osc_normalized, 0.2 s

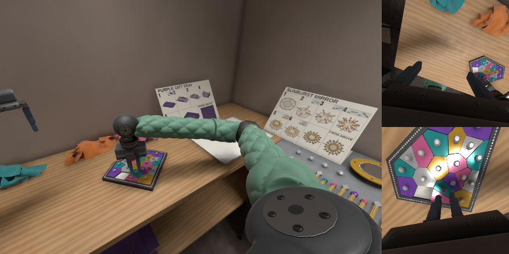R 648 -296 55, 0 0 -100, -58 -81 0, 20. L 788 -9 294, 0 0 -100, 0 -100 0, 110. Base. Camera 125 -69 551, 59 -64 -49, -74 -68 1

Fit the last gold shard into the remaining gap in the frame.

[-0.003, -0.276, 0.050, 0.001, -0.001, -0.023, 0.63, 0.000, 0.000, 0.000, 0.000, 0.000, 0.000, -1.00, 0.000, 0.000, 0.000]
